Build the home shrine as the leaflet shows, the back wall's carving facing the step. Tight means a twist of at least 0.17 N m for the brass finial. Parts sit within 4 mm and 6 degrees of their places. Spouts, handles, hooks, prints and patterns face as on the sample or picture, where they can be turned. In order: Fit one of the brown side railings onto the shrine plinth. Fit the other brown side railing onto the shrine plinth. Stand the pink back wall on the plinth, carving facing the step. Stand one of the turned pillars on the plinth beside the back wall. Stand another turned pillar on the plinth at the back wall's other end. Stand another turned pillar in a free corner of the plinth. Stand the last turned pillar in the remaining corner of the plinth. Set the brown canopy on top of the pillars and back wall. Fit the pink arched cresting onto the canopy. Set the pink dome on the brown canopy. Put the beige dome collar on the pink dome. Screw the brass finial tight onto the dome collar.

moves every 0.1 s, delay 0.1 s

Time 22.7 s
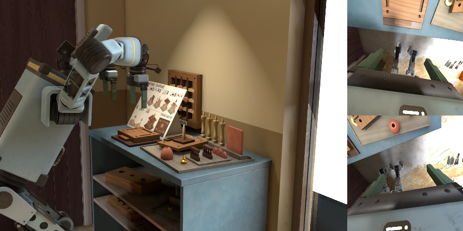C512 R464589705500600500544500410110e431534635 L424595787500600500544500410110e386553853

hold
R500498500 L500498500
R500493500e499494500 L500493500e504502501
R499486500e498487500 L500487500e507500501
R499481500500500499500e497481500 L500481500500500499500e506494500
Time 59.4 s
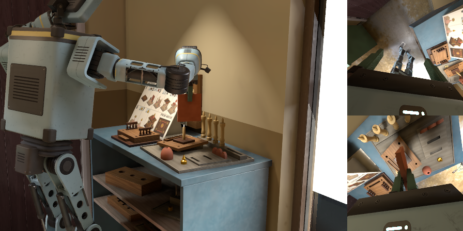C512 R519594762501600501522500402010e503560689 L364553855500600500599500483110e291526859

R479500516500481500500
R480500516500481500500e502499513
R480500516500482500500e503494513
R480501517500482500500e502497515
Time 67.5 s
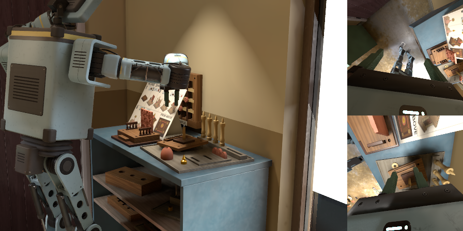C512 R501606791499600501586501551043e505560715 L364553855500600500599500483110e291526858

R555495507
R554495513500500499500
R550495518
R545497520
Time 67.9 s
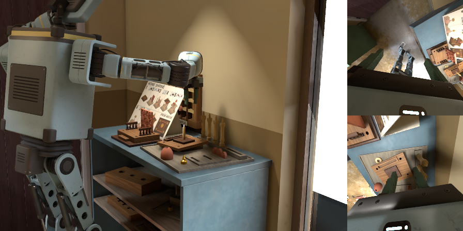C512 R525603794499600500586501552043e505558719 L364553855500600500599500483110e291526858

R535508517500500498500
R524518512
R513520506
R504516503
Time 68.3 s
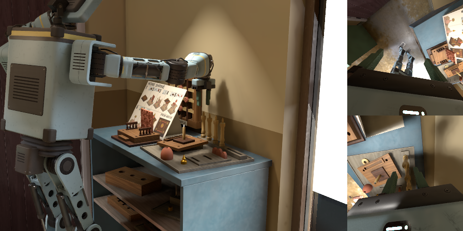C512 R538608800499600500586501552043e502557731 L364553856500600500599500483110e291526858

R500510501
hold
hold
hold
hold
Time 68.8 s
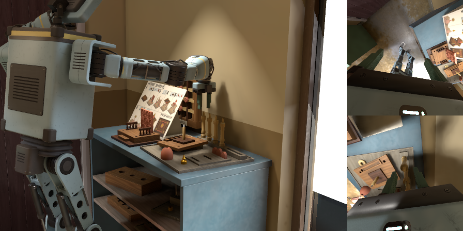C512 R538611800500600500586500552043e501559732 L364553855500600500599500483110e291526858

R498509498
R498518497
R499525498e500508497
R500527499
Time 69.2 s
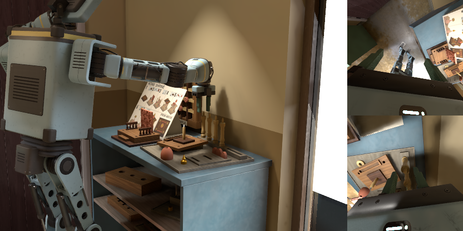C512 R538616799500600500586500552043e501561731 L364553855500600500599500483110e291526858

R500524500
R499518500
R499510500
hold
